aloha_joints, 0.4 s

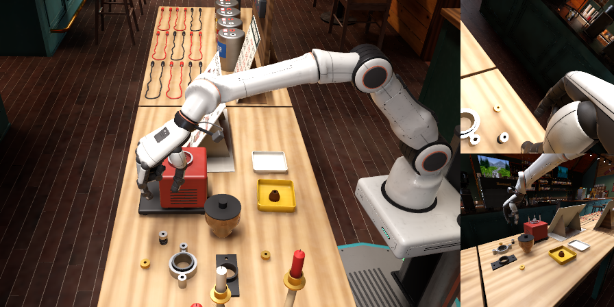R joints 5 35 68 3 49 -40, 831 -11 966, 0 0 -100, 98 22 0, 30, tips 21 30 176, 22 102 178, 9 62 105, -14 57 94, -30 55 84. Torso joints 429. Base. Camera 884 919 1780, -20 -78 -60, -97 22 4
[0.093, 0.618, 1.187, 0.057, 0.848, -0.690, 0.22, 0.021, 0.030, 0.176, 0.022, 0.102, 0.178, 0.009, 0.062, 0.105, -0.014, 0.057, 0.094, -0.030, 0.055, 0.084, 0.429, 0.000, 0.000, 0.000]

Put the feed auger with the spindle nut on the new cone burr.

[0.073, 0.667, 1.262, 0.130, 0.695, -0.675, 0.14, 0.021, 0.032, 0.176, 0.021, 0.101, 0.178, 0.009, 0.062, 0.106, -0.013, 0.057, 0.094, -0.030, 0.055, 0.085, 0.429, 0.000, 0.000, 0.000]
